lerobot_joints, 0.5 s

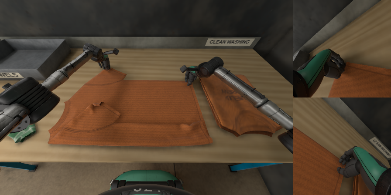R joints 49 43 -47 89 35 -61 36, 615 -242 17, 3 -1 -100, 100 0 3, 15, tips 15 32 124, 21 62 125, 4 61 126, -13 62 122, -27 64 109. L joints 71 20 -58 39 39 -49 31, 742 254 13, 4 0 -100, -98 -18 -4, 0, tips 16 -49 118, 20 -57 123, 4 -57 122, -13 -60 121, -28 -62 109. Torso joints 241. Base. Head 0 45. Camera 134 0 486, 61 0 -79, 0 -100 0
{"right_j1.pos": 49.0, "right_j2.pos": 43.4, "right_j3.pos": -47.2, "right_j4.pos": 89.0, "right_j5.pos": 34.8, "right_j6.pos": -61.4, "right_j7.pos": 36.3, "right_grip.pos": 15, "right_thumb_x.pos": 14.7, "right_thumb_y.pos": 32.0, "right_thumb_z.pos": 124.4, "right_index_x.pos": 20.9, "right_index_y.pos": 61.8, "right_index_z.pos": 125.3, "right_middle_x.pos": 4.3, "right_middle_y.pos": 61.4, "right_middle_z.pos": 125.6, "right_ring_x.pos": -12.5, "right_ring_y.pos": 62.5, "right_ring_z.pos": 121.5, "right_little_x.pos": -27.2, "right_little_y.pos": 63.9, "right_little_z.pos": 109.2, "left_j1.pos": 71.4, "left_j2.pos": 20.5, "left_j3.pos": -57.5, "left_j4.pos": 39.1, "left_j5.pos": 38.6, "left_j6.pos": -49.2, "left_j7.pos": 31.4, "left_grip.pos": 0, "left_thumb_x.pos": 16.0, "left_thumb_y.pos": -49.4, "left_thumb_z.pos": 118.0, "left_index_x.pos": 20.4, "left_index_y.pos": -56.9, "left_index_z.pos": 122.9, "left_middle_x.pos": 4.2, "left_middle_y.pos": -57.4, "left_middle_z.pos": 122.3, "left_ring_x.pos": -12.7, "left_ring_y.pos": -60.0, "left_ring_z.pos": 121.5, "left_little_x.pos": -27.9, "left_little_y.pos": -61.7, "left_little_z.pos": 109.5, "t1.pos": 241.1, "forward.pos": 0.0, "left.pos": 0.0, "turn_left.pos": 0.0, "pan.pos": 0.1, "tilt.pos": 44.8}

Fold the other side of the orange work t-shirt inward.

{"right_j1.pos": 47.8, "right_j2.pos": 44.3, "right_j3.pos": -47.1, "right_j4.pos": 90.5, "right_j5.pos": 34.3, "right_j6.pos": -61.2, "right_j7.pos": 37.1, "right_grip.pos": 0, "right_thumb_x.pos": 14.6, "right_thumb_y.pos": 41.4, "right_thumb_z.pos": 124.6, "right_index_x.pos": 20.9, "right_index_y.pos": 51.2, "right_index_z.pos": 125.5, "right_middle_x.pos": 4.3, "right_middle_y.pos": 49.7, "right_middle_z.pos": 125.8, "right_ring_x.pos": -12.6, "right_ring_y.pos": 52.6, "right_ring_z.pos": 121.6, "right_little_x.pos": -27.4, "right_little_y.pos": 53.9, "right_little_z.pos": 109.3, "left_j1.pos": 69.9, "left_j2.pos": 22.2, "left_j3.pos": -57.7, "left_j4.pos": 42.9, "left_j5.pos": 37.8, "left_j6.pos": -50.4, "left_j7.pos": 33.2, "left_grip.pos": 3, "left_thumb_x.pos": 14.8, "left_thumb_y.pos": -40.4, "left_thumb_z.pos": 124.5, "left_index_x.pos": 20.7, "left_index_y.pos": -56.9, "left_index_z.pos": 125.6, "left_middle_x.pos": 4.0, "left_middle_y.pos": -55.2, "left_middle_z.pos": 125.2, "left_ring_x.pos": -12.7, "left_ring_y.pos": -52.0, "left_ring_z.pos": 121.5, "left_little_x.pos": -27.0, "left_little_y.pos": -53.0, "left_little_z.pos": 109.5, "t1.pos": 240.7, "forward.pos": 0.0, "left.pos": 0.0, "turn_left.pos": 0.0, "pan.pos": 0.0, "tilt.pos": 44.8}
